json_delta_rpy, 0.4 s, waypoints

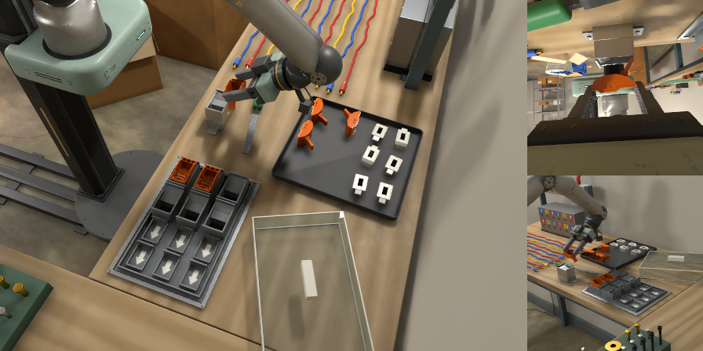R 472 -22 121, -84 0 -54, 0 -100 0, 61. Base. Camera 774 -690 814, -19 54 -82, 94 35 2

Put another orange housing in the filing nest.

{"arm": {"position": {"x": -40.5, "y": -0.1, "z": -22.0}, "rotation": {"roll": 0.1, "pitch": 0.1, "yaw": 0.1}, "grip": 0.52}}
